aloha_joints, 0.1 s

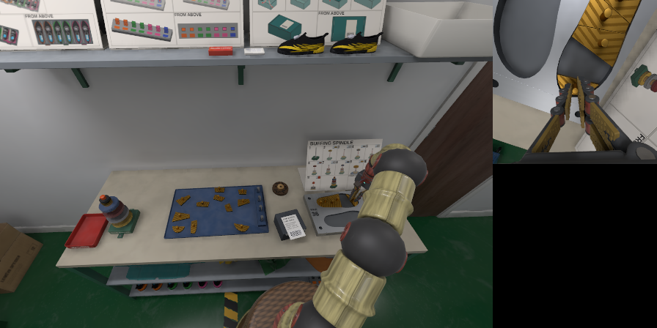R joints 54 48 21 63 1 48 22, 469 -588 54, 0 1 -100, 97 25 0, 10. Torso joints 257. Base. Camera 55 159 951, 67 -21 -72, -30 -95 0
[0.934, 0.843, 0.359, 1.092, 0.009, 0.844, 0.380, 0.07, 0.257, 0.000, 0.000, 0.000]

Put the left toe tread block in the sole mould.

[0.937, 0.848, 0.357, 1.086, 0.009, 0.846, 0.377, 0.05, 0.257, 0.000, 0.000, 0.000]
